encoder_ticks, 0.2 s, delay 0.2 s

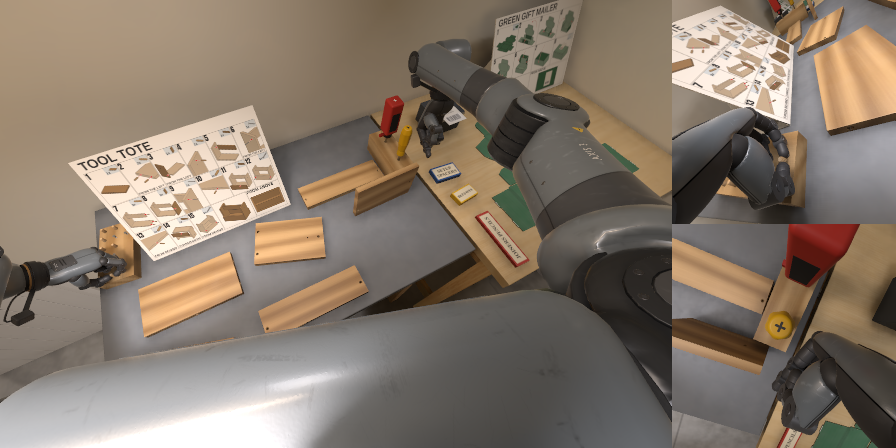R joints 64 39 -65 37 85 -98 9, 574 -353 158, -85 1 -52, 52 1 -85, 0, tips 23 44 80, 24 47 124, 6 44 75, -13 40 67. L joints -9 52 11 75 93 -70 -80, 399 542 31, 3 -4 -100, -66 75 -5, 0, tips 17 -35 108, 25 -56 109, 6 -44 75, -13 -40 67. Torso joints 843. Base. Head -9 62. Camera 113 -10 698, 46 -7 -89, -16 -99 0
2779,2492,1310,2466,3019,937,2145,0,23,44,80,24,47,124,6,44,75,-13,40,67,1942,2638,2169,2903,3111,1250,1138,0,17,-35,108,25,-56,109,6,-44,75,-13,-40,67,843,0,0,2048,1944,2758

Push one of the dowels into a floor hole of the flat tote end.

2779,2492,1310,2466,3019,937,2145,0,24,44,80,24,47,124,6,44,75,-13,40,67,1943,2638,2169,2902,3111,1250,1137,0,18,-41,104,24,-49,105,6,-44,72,-13,-40,64,843,0,0,2048,1944,2758
